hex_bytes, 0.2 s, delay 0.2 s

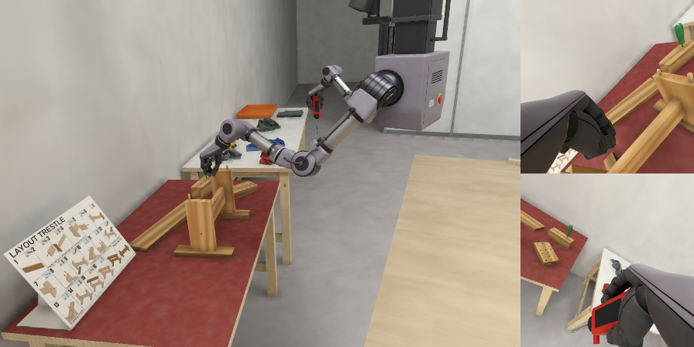R 296 381 2099, 1 100 0, -90 1 43, 31, tips -7 19 121, 22 61 123, 5 70 125, -13 77 122, -32 65 110. L -229 505 1423, -5 100 -4, 94 4 -34, 0, tips 15 -39 124, 21 -50 124, 5 -54 125, -12 -42 58, -28 -39 53. Base. Camera 801, -2 34 94, 100 6 0

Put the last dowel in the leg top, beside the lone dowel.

800800800800800800D5580D7FF801800800800800800800800800800800800800800800800800800800FFF8008008008008008008008008008008008008008008008147FE7FB
